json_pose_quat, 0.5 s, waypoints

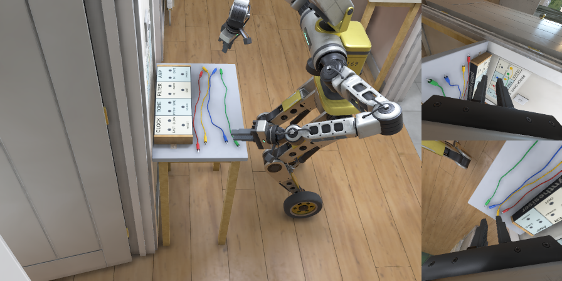R 417 -66 184, 10 -23 -97, 65 76 -11, 20. L 423 399 167, 88 -32 -36, 39 4 92, 20. Base. Camera 636 1367 1293, -8 -64 -76, -100 6 6
{"right": {"position": [0.417, -0.066, 0.184], "rotation": [0.089, 0.337, 0.933, -0.091], "gripper": 0.020}, "left": {"position": [0.423, 0.399, 0.167], "rotation": [0.489, 0.632, 0.529, 0.285], "gripper": 0.020}, "base": [0.000, 0.000, 0.000]}

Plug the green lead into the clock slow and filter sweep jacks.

{"right": {"position": [0.419, -0.084, 0.154], "rotation": [0.122, 0.458, 0.872, -0.122]}, "left": {"position": [0.399, 0.311, 0.127], "rotation": [0.502, 0.825, 0.174, 0.192]}}
